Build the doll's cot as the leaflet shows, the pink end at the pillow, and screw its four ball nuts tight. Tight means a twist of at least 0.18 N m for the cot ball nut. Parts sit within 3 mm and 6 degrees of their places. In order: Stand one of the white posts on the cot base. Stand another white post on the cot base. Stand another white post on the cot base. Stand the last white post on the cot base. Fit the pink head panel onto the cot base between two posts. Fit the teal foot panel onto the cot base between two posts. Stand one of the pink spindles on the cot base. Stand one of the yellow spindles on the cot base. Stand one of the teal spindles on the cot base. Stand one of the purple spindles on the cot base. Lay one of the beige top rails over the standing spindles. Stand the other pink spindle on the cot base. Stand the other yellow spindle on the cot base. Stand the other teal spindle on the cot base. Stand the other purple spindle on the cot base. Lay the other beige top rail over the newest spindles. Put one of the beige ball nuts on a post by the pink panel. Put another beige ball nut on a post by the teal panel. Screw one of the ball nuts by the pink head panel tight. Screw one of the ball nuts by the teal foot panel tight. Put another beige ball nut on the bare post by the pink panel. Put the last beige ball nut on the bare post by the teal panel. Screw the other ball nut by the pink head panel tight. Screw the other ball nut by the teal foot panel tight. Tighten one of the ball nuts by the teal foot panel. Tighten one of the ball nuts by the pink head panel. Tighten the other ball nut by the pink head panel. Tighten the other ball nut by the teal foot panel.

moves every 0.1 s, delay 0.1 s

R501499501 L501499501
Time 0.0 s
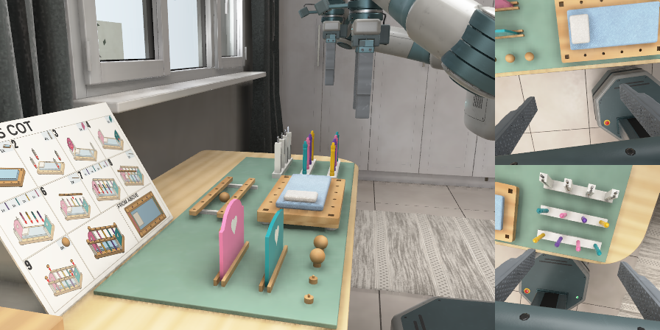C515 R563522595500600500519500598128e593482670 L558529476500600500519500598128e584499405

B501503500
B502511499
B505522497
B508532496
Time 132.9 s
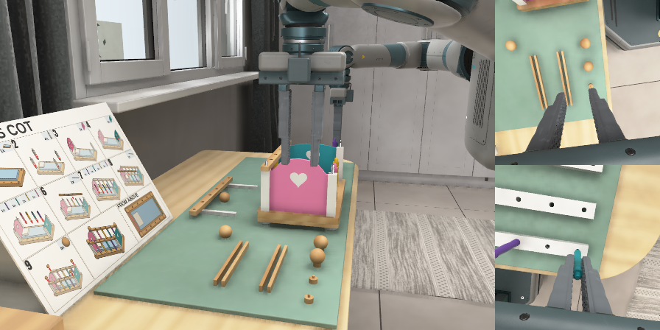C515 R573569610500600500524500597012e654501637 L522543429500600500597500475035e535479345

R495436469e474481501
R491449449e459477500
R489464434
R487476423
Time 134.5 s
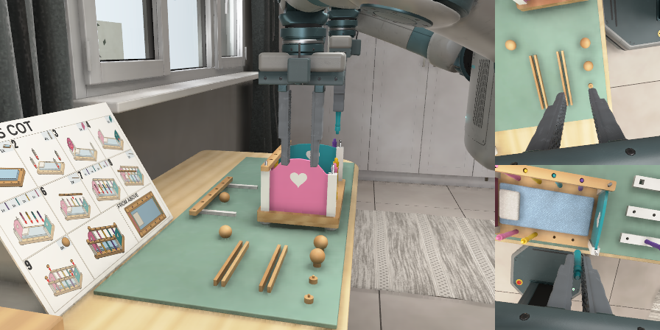C515 R556534525500600501524499597012e577468606 L522543428500600500597500475035e535479345

R496551470e467528477
R498563486e477538490
R500565495
R501555498
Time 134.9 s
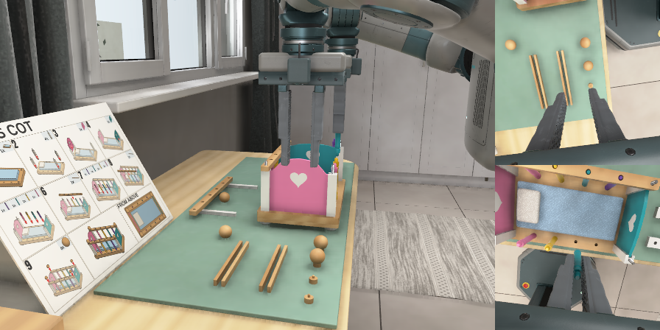C515 R554548513500600501524499597012e565473596 L522543428500600500597500475035e535479345

R502542499
R502525499
hold
R501504500
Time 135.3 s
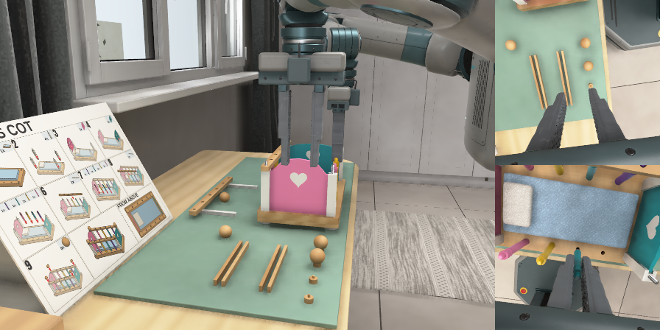C515 R554563512500600500524500597012e561484595 L522543428500600500597500475035e535479345

hold
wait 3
R501499501
R502499502
hold
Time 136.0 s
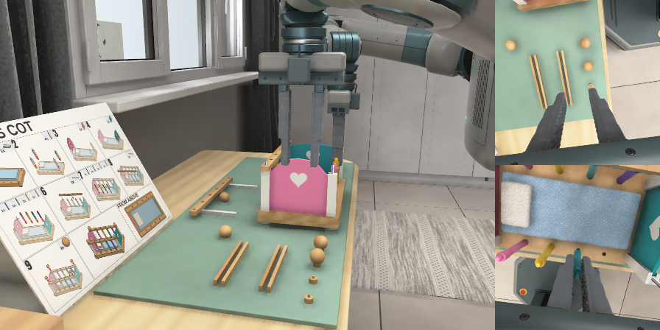C515 R554564512500600500524500597012e561485595 L522543428500600500597500475035e535479345

hold
R501500501
hold
hold
R501503500
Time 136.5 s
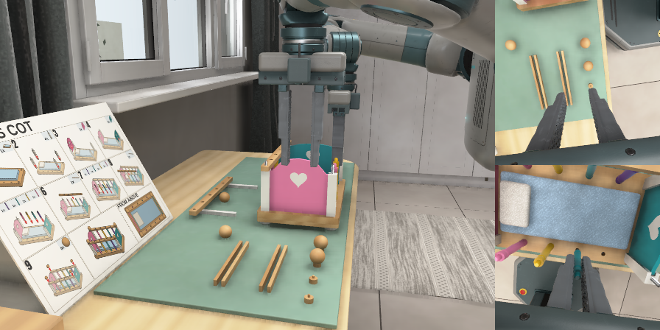C515 R554564512500600500524500597012e561485596 L522543428500600500597500475035e535479345

R501507500
R501510500
R501511500
R502510500
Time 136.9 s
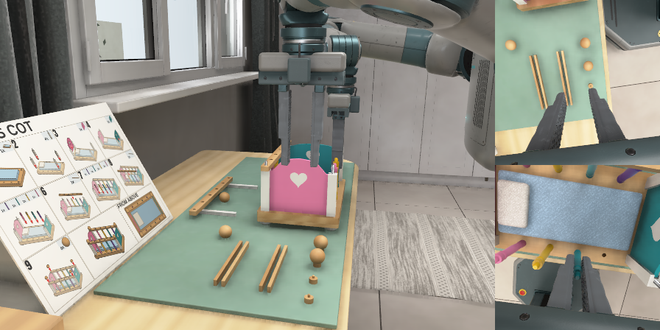C515 R554566512500600500524500597012e561486596 L522543428500600500597500475035e535479345

R502510500
R501507500
hold
hold
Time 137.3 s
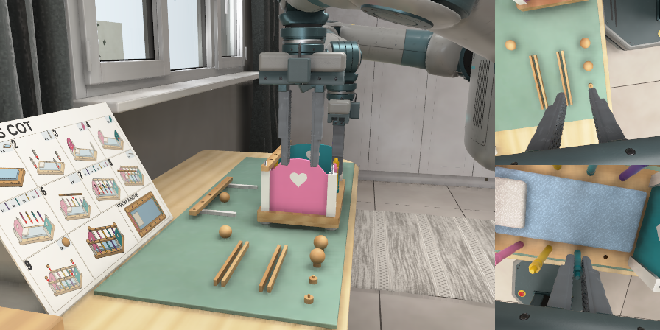C515 R555569512500600500524500597012e560489595 L522543428500600500597500475035e535479345

hold
R501500500500500500518
hold
R501501501
hold
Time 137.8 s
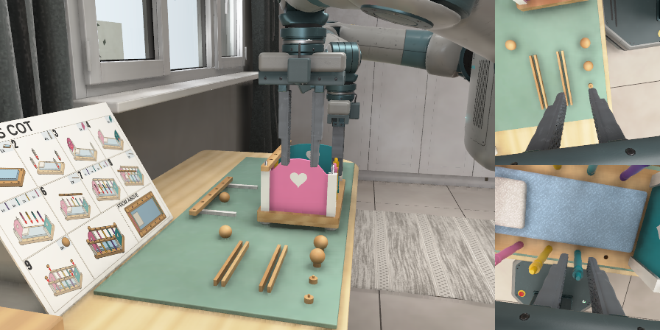C515 R554570512500600500524500597030e560489595 L522543428500600500597500475035e535479345

R501495501
R501486500e502489501
R501470500e505477502
R501452500e509464503
R502440503
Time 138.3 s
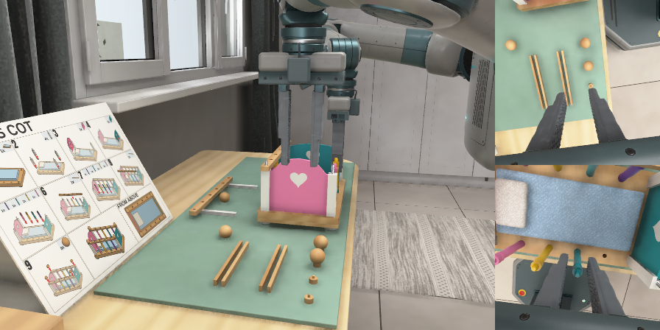C515 R554566512500600500524500597030e561486595 L522543428500600500597500475035e535479345

R503435508
R505446522500500500504
R508464541
R511482560e553502551
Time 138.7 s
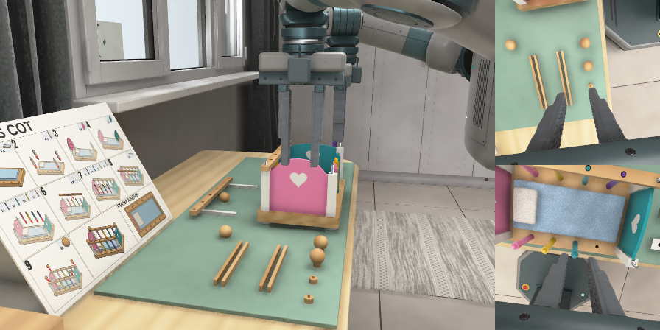C515 R555547514500600500524500597034e566474598 L522543428500600500597500475035e535479345

R514493573e565512559
R515499579e573518559
R516501582e578523555
R516502583e580526548
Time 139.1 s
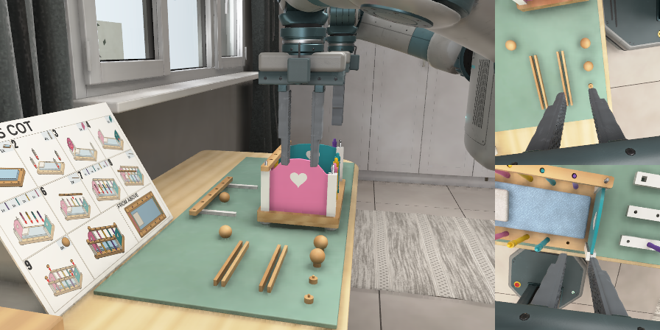C515 R558543535500600499524501597034e586476616 L522543428500600500597500475035e535479345

R515503583e581525541
R515504582501501500504e579525533
R515506579e574524525
R513515568e562524518
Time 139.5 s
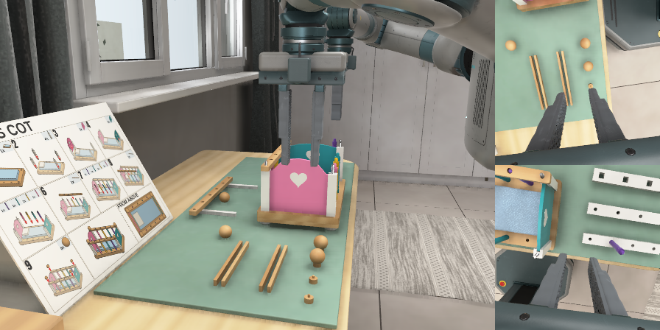C515 R562544561500600499524501597034e612484631 L522543428500600500597500475035e535479345

R510529550501500500497
R506537531
R503537515
R501527506
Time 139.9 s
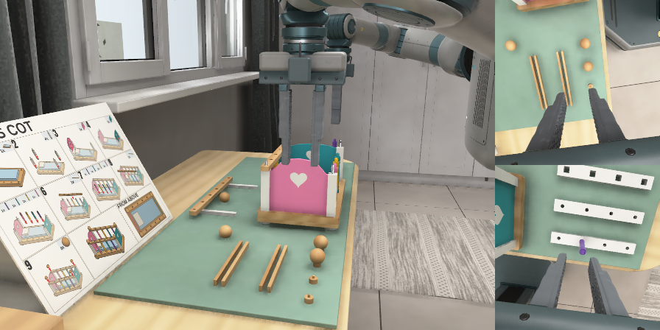C515 R566551580500600499525501597035e630492636 L522543429500600500597500475035e535479345

R501516502
R501506500
hold
hold
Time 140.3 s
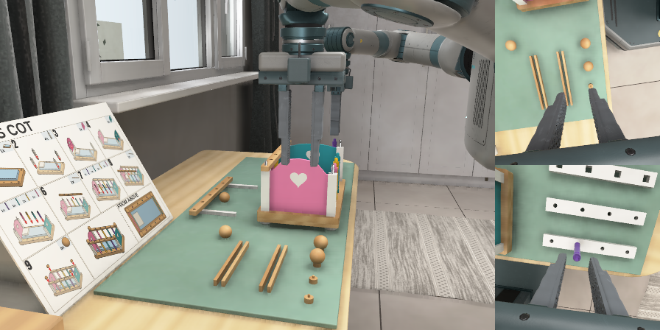C515 R566558581500600500525500597035e631494636 L522543428500600500597500475035e535479345

hold
hold
hold
R500499499
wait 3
R501506499
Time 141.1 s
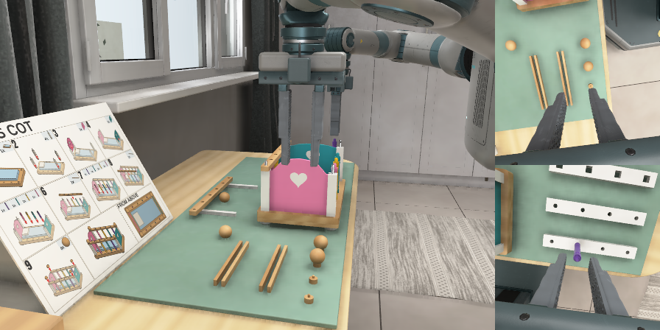C515 R566558581500600500525500597035e631494636 L522543428500600500597500475035e535479345

R501515499
R501528499
R501537499
R501537499
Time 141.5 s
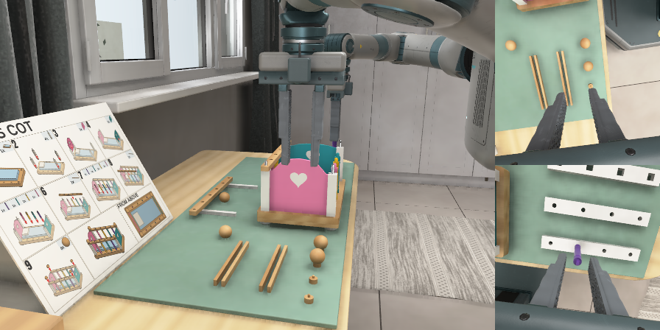C515 R565564581500600500525500597035e630496636 L522543428500600500597500475035e535479345

R501530499e496508499
R501519499
hold
hold
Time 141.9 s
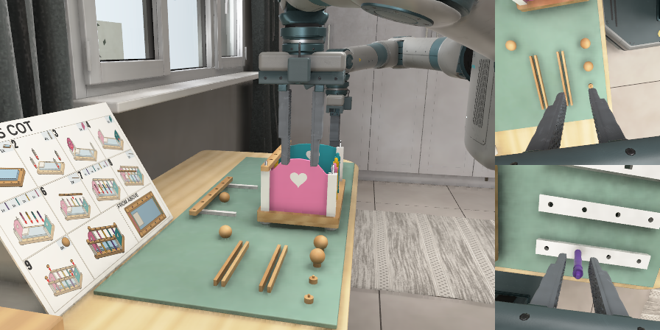C515 R565574581500600500525500597035e630499636 L522543429500600500597500475035e535479345

R501500500500500500465
hold
hold
R501499499
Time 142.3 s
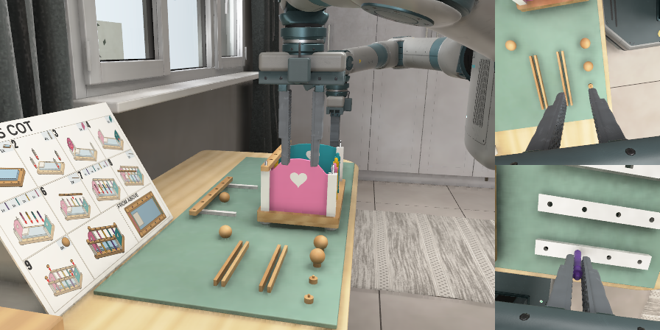C515 R566574581500600500525500597012e630499636 L522543428500600500597500475035e535479345

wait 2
R501491499
R501480499
R500460498
R500443493
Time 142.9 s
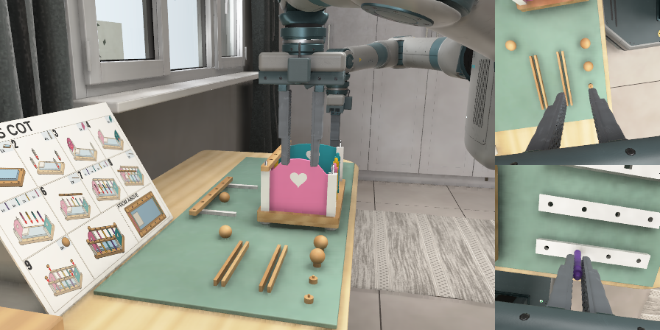C515 R566572581500600500525500597012e630499636 L522543429500600500597500475035e535479345

R498435479e480473495
R495437462e462467490
R493447444e445464484
R491457432e433463477
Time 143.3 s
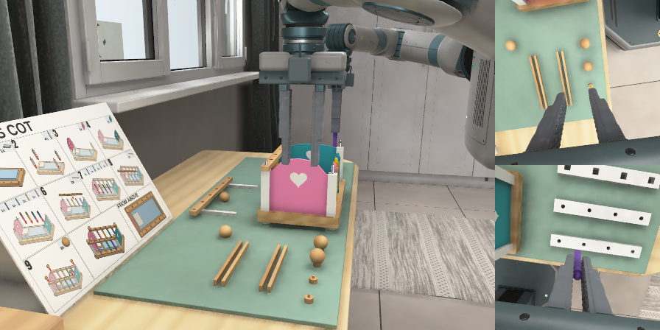C515 R565554576499600500525500597012e626491635 L522543429500600500597500475035e535479345

R491465425e427463470
R490468422e425463463
R491470421e426463457
R491474422e430464452
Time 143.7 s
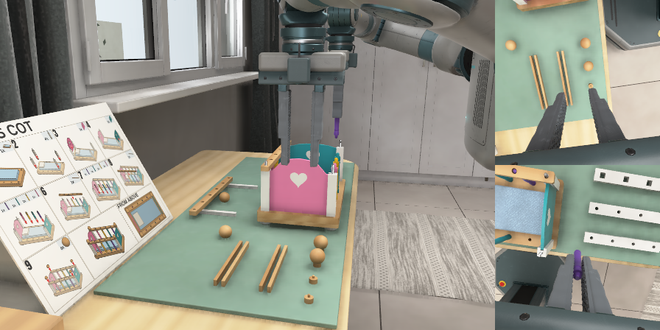C515 R561541553500600501525499597012e603479626 L522543428500600500597500475035e535479345

R492488430e438474453
R493507442e448489460
R496530461e460510473
R498550478e471527486
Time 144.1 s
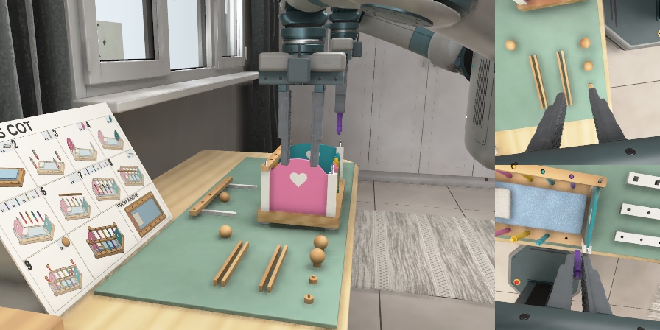C515 R559536531500600501525499597012e583469611 L522543428500600500597500475035e535479345

R500562491e480538496
R501564497
R501554499
R502541500
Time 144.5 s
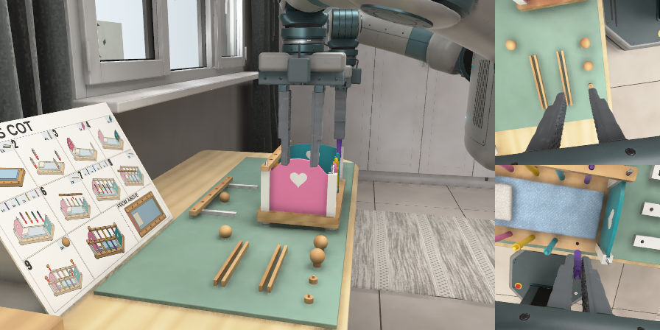C515 R558553525501600500525500597012e574479608 L522543428500600500597500475035e535479345

R502524500
hold
R501504500
hold
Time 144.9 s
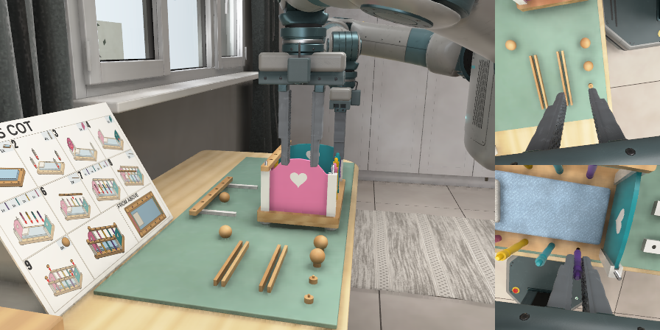C515 R558564525500600500525500597012e572486608 L522543428500600500597500475035e535479345

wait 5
R501499501
hold
hold
R502503501
R502507501
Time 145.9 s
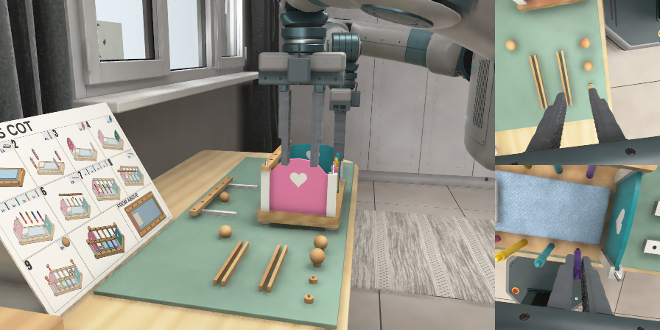C515 R558564525500600500525500597012e572487608 L522543428500600500597500475035e535479345

R501510501
R501511501
R501511501
R501510500
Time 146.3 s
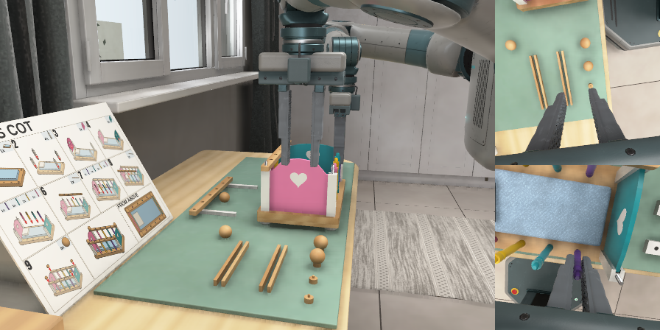C515 R558567525500600500525500597012e572489608 L522543428500600500597500475035e535479345

R501507500
hold
hold
hold
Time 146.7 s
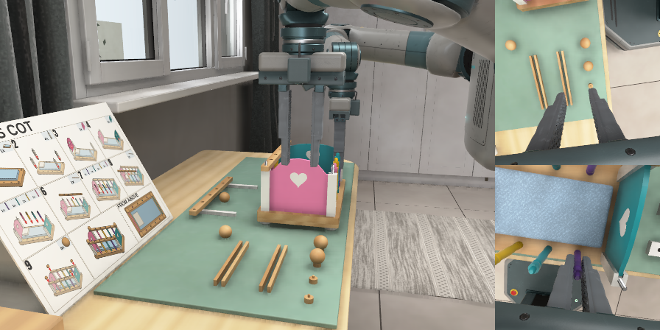C515 R558569525500600500525500597012e572491608 L522543428500600500597500475035e535479345

R501501501500500500518
hold
hold
R501499500
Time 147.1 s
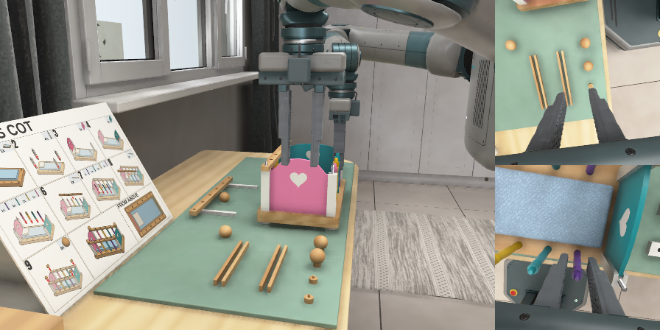C515 R558570526500600500525500597030e572491608 L522543428500600500597500475035e535479345

R501493500
R501484500e502487500
R500467500e505476501
R498447500e509462501
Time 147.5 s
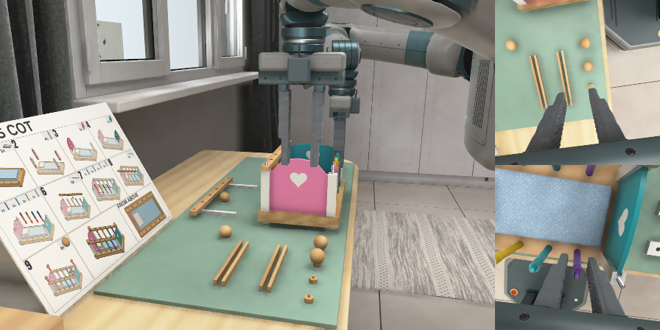C515 R558567526500600500525500597030e572490608 L522543428500600500597500475035e535479345

R489440500500506500505
R473446501500516500500
R454465502500528500503
R434485503500539500500e487491485
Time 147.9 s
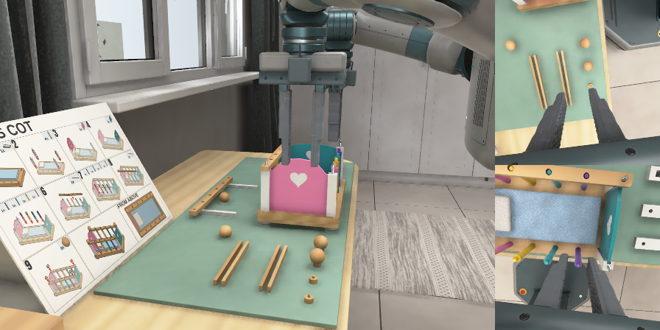C515 R553550526500600500534500594030e574478608 L522543428500600500597500475035e535479345

R422502504500546500505e479501480
R415510505500550500500e474504475
R413514506500552501500
R411516506501552502500
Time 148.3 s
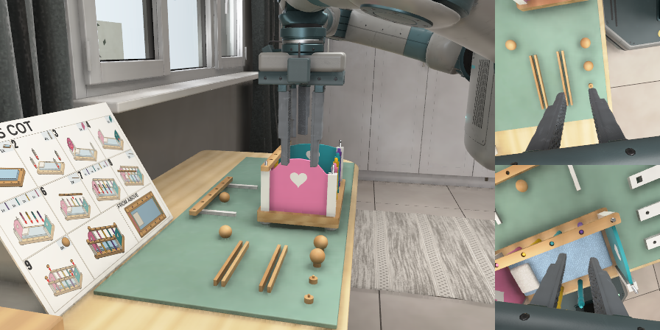C515 R528550527501600500575499566035e569476602 L522543428500600500597500475035e535479345

R411516506501552502504
R411516505501552502500
R416520505501550502500
R424526505501546502500e468518455
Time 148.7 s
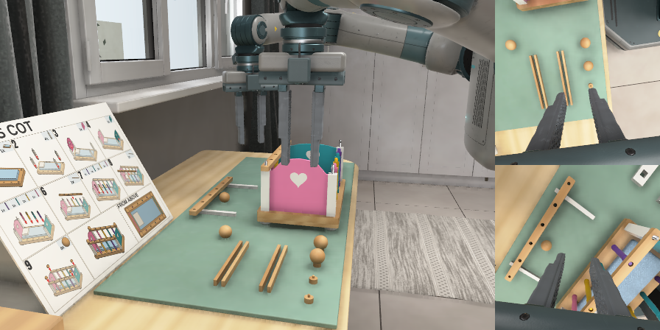C515 R499555528502600500599498515039e559480591 L522543428500600500597500475035e535479345

R441531504501536502500
R462532503501523502500
R480527502500511502504
hold
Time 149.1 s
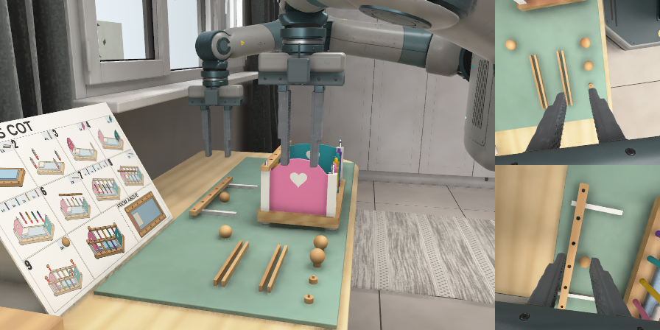C515 R481564529502600500597498477039e550486579 L522543428500600500597500475035e535479345

R498508501500501502497
hold
hold
hold
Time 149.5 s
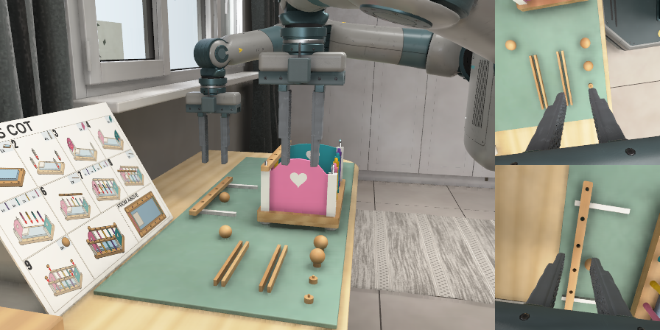C515 R480567529500600500597500475040e549488578 L522543428500600500597500475035e535479345

hold
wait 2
R501509501
R502521501
R502538501
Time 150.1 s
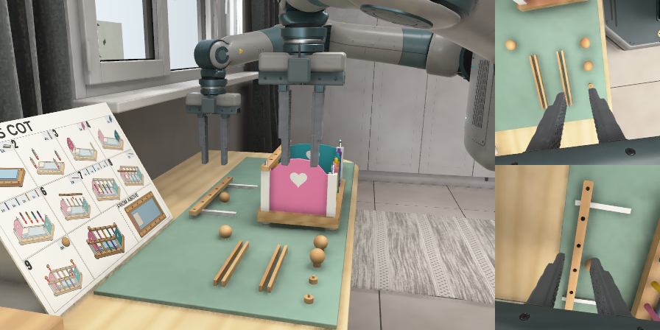C515 R480569529500600500597500475040e549489578 L522543428500600500597500475035e535479345

R502549501
R502549501
R502541501
R501526501
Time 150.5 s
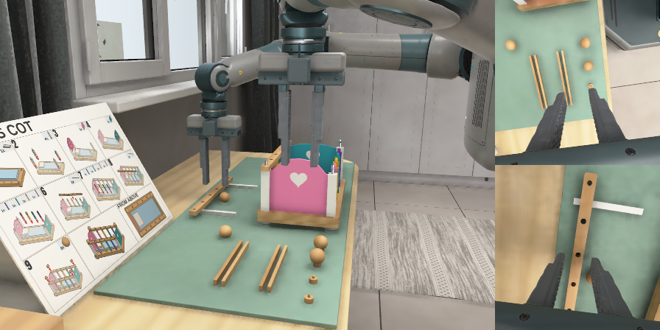C515 R480583529500600500597500475040e548496578 L522543428500600500597500475035e535479345

hold
hold
R501501501500500500460
hold
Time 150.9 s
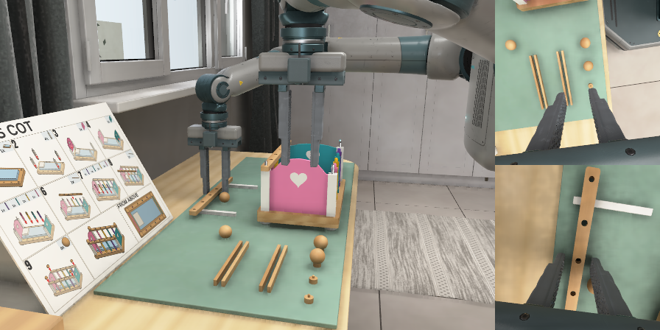C515 R480588529500600500597500475040e548500577 L522543428500600500597500475035e535479345

hold
hold
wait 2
R502490500 L504503505500494500504
R502479500 L508509510500487500507
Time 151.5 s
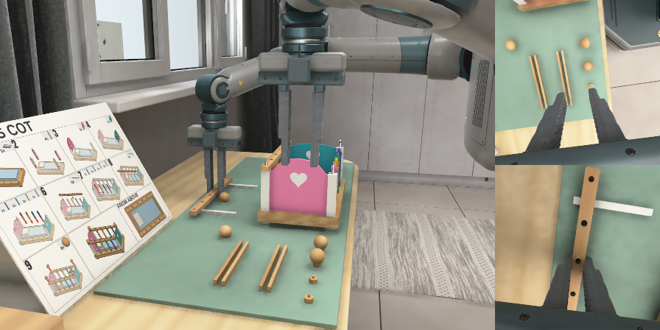C515 R480588529500600500597500475017e548501577 L522543428500600500597500475035e535479345

R504459500 L515520520500473500500
R508444499 L522529528500461500506
R521439495 L526537534500451500500
R535442492e513461516 L527542535500447500500e472507539
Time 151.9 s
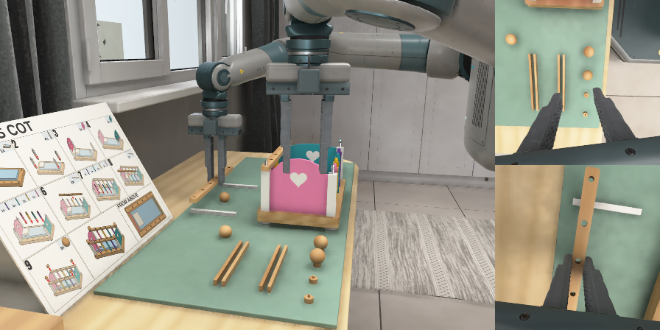C515 R481578529500600500597500475017e549495579 L525549433500600500600500499048e532480349

R551450488 L525548531500453500500e472513538
R564457485 L521552526501465500500e476521533
R572464482 L515548518501479500500
R577467481 L509540510501489500505
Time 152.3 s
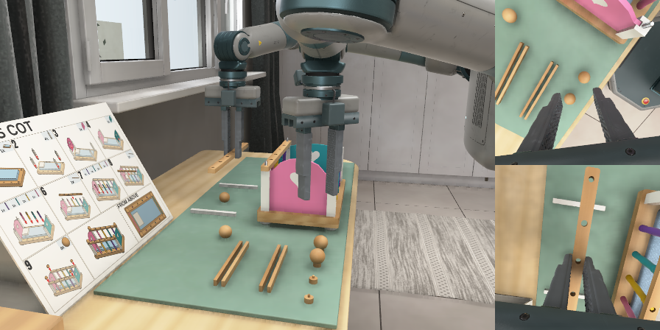C515 R494561526499600500597501475017e554482585 L533564443500600499587501549048e523483361

R578468481 L505526504
R579468481e519473514 L503513502501498500497
R579467481e518471510 L502505501
R579468481e517470507 L501501500500500500500
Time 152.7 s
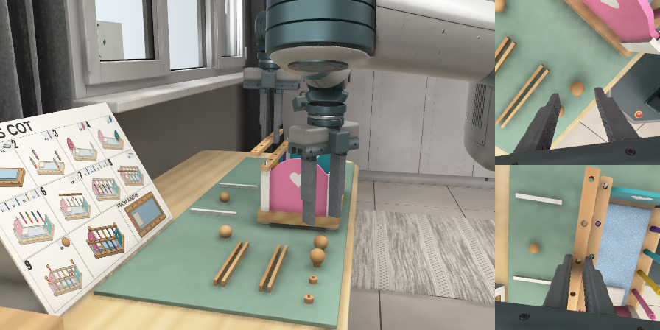C515 R518551520499600500597501475017e562473592 L535574446500600500582500557051e520489364

R577472481e515473503
R574478482e512476500
R562497485e505487498
R547518489
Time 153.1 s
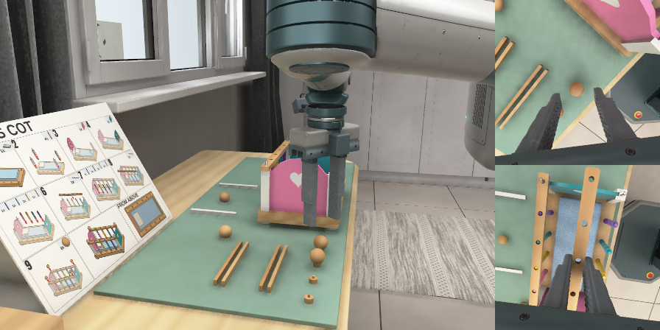C515 R542542514499600500597501476017e567463594 L535575446500600500582500557050e520490364

R529532493
R516534496
R507524498
R504513499
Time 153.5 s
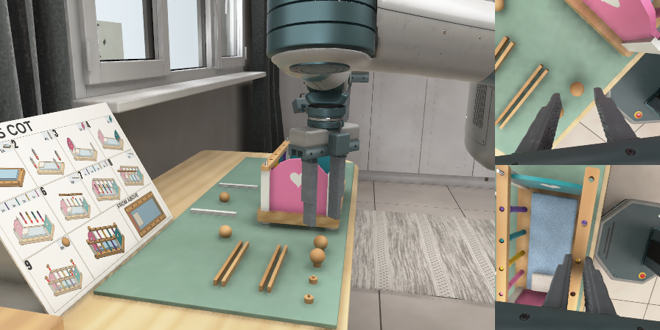C515 R554549511500600500597500475017e565465593 L535575446500600500582500557050e520490364

hold
hold
hold
R500503500
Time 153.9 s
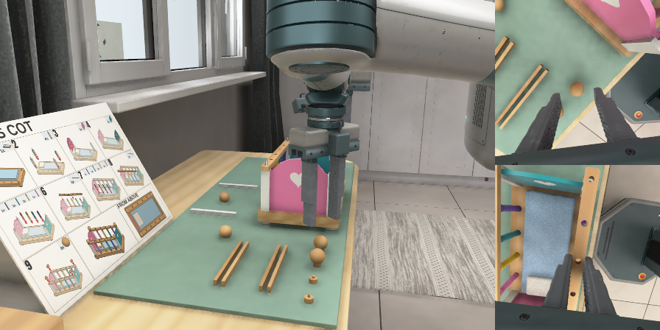C515 R554552510500600500597500475017e564467593 L535575446500600500582500557050e520490364

R500505500
R500509500
R501510500
R501512500
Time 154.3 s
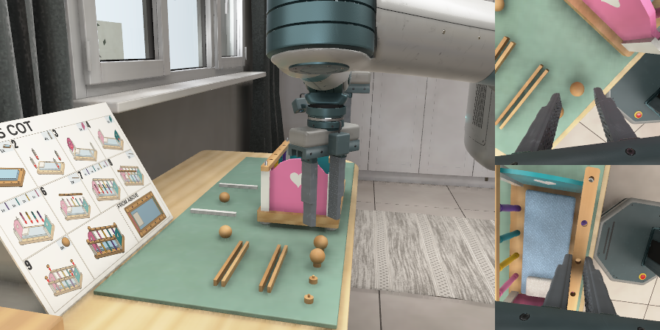C515 R554554510500600500597500475017e564468592 L535575446500600500582500557050e520490364

R501512500 L501500501
R501513500 L501504501
R501512500 L501510501
R501508500 L501520500
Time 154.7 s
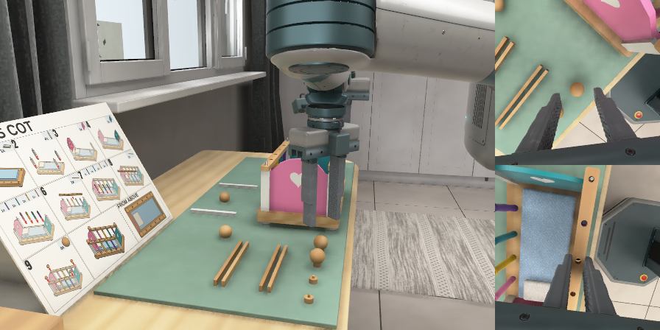C515 R554558510500600500597500475017e562471592 L535575446500600500582500557050e519490365

L501528500
L501528500
L501523500
hold
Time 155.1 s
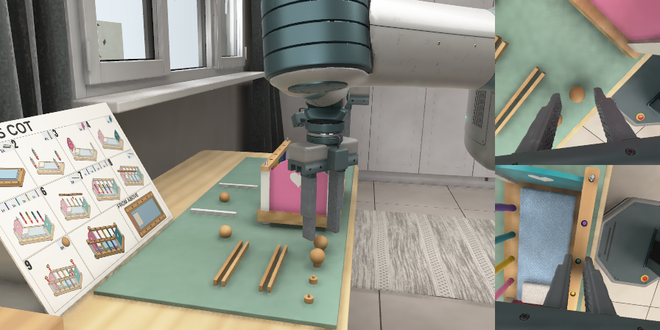C515 R554560510500600500597500475017e562473592 L535583446500600500582500557050e519495365

L501506501
hold
hold
hold
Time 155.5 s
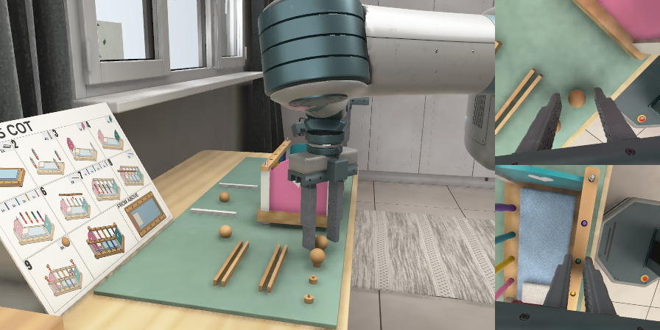C515 R554560510500600500597500475017e562473592 L535586446500600500582500557050e518498366

L501499500500500500460
L501499500500500500460
L501499500500500500460
L501499500500500501490
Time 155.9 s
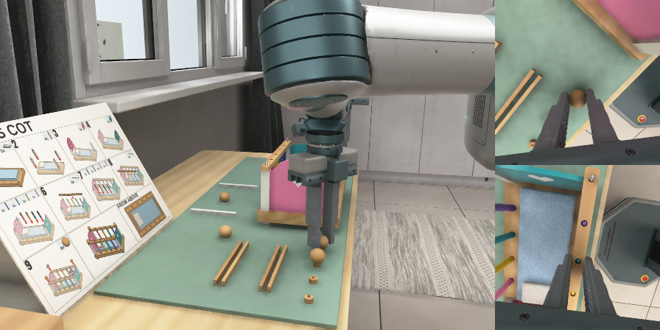C515 R554560510500600500597500475017e562473592 L535586446500600500582500557025e518498366

L501499500500500501490
L501500500500500500490
hold
hold
